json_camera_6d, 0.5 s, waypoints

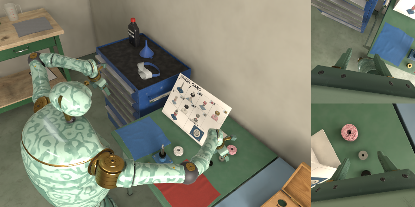R 372 277 1396, 39 54 75, 38 64 -67, 76. L -299 -77 1475, 24 53 81, 71 48 -52, 60. Base. Camera 2050, 0 -73 -68
{"right": {"position": [0.372, 0.277, 1.396], "rotation": [0.840, -0.542, -0.039, 0.382, 0.641, -0.666], "gripper": 0.076}, "left": {"position": [-0.299, -0.077, 1.475], "rotation": [0.665, -0.697, 0.266, 0.708, 0.477, -0.520], "gripper": 0.060}, "base": [0.000, 0.000, 0.000]}

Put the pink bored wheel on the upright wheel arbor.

{"right": {"position": [0.373, 0.277, 1.396], "rotation": [0.840, -0.541, -0.039, 0.383, 0.641, -0.665], "gripper": 0.076}, "left": {"position": [-0.298, -0.077, 1.476], "rotation": [0.666, -0.697, 0.267, 0.708, 0.478, -0.520], "gripper": 0.060}, "base": [-0.007, -0.113, 0.151]}
